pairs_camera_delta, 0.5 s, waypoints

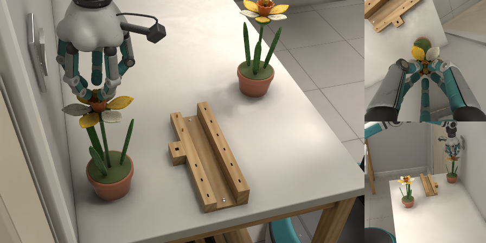R -142 -60 718, -10 76 64, -92 17 -34, 27, tips 0 -22 146, 21 -7 146, 12 17 147, -13 17 146, -19 -6 146. Base. Camera 704, 0 -74 -68

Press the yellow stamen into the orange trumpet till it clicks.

position x=+6 y=-10 z=-9 rotation rx=-0.8 ry=-2.7 rz=+3.0 grip=+5 thumb thumb_x=+0 thumb_y=-2 thumb_z=+0 index index_x=+3 index_y=-1 index_z=+0 middle middle_x=+1 middle_y=+2 middle_z=+0 ring ring_x=-1 ring_y=+2 ring_z=+0 little little_x=-4 little_y=-1 little_z=+0 | base forward=+0 left=+0 turn_left=+0.0
